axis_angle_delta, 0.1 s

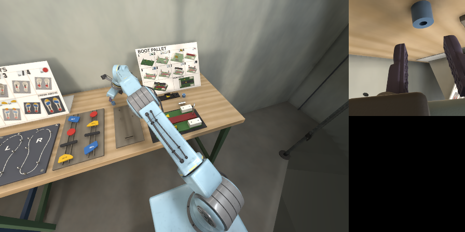R 785 291 917, 26 45 -85, -87 50 0, 38. Camera 15 158 1448, 65 -23 -73, -34 -94 0

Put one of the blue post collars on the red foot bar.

position: -0.1 0.3 -0.8
